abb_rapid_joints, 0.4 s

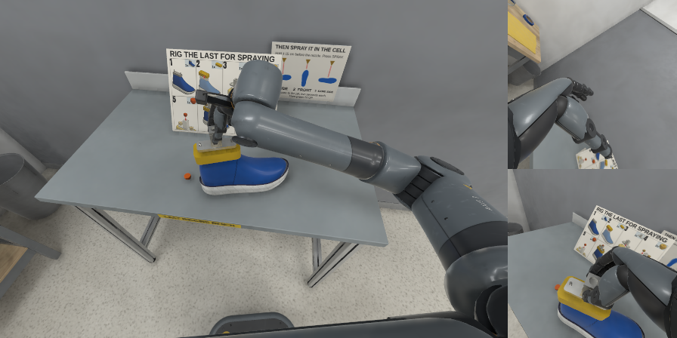R joints 54 37 -51 118 40 -78 78, 548 65 226, -5 37 -93, 99 14 0, 23, tips 17 25 124, 25 64 125, 6 64 125, -14 43 56. L joints -24 26 86 119 -77 67 -116, 269 539 468, 86 -50 12, -52 -85 13, 96, tips 17 13 122, 29 -106 123, 6 -107 125, -18 -107 121. Torso joints 725. Base. Head -4 51. Camera 127 -5 593, 63 -4 -78, -7 -100 0
T_ROB_R: MoveAbsJ [53.5,36.6,-50.8,118.2,40.0,-78.0,78.0], vmax, fine, tool0;
T_ROB_R: g_MoveTo 22.5;
T_ROB_R: Set_thumb [16.7,25.2,123.7];
T_ROB_R: Set_index [25.1,64.3,124.5];
T_ROB_R: Set_middle [5.6,64.2,124.6];
T_ROB_R: Set_ring [-13.6,43.0,56.4];
T_ROB_L: MoveAbsJ [-24.3,26.2,85.9,119.4,-76.7,67.1,-116.3], vmax, fine, tool0;
T_ROB_L: g_MoveTo 96.0;
T_ROB_L: Set_thumb [16.8,12.6,122.0];
T_ROB_L: Set_index [29.1,-106.0,123.5];
T_ROB_L: Set_middle [5.6,-106.9,124.6];
T_ROB_L: Set_ring [-18.0,-107.0,121.0];
Set_torso [724.5];
Set_base [0.0,0.0,0.0];
Set_head [-4.1,51.1];

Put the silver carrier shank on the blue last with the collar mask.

T_ROB_R: MoveAbsJ [52.8,36.6,-51.3,118.0,39.1,-77.1,77.9], vmax, fine, tool0;
T_ROB_R: g_MoveTo 8.0;
T_ROB_R: Set_thumb [18.3,45.6,117.7];
T_ROB_R: Set_index [24.1,55.0,121.8];
T_ROB_R: Set_middle [5.6,54.3,120.7];
T_ROB_R: Set_ring [-13.5,43.1,56.4];
Set_head [-3.9,51.0];
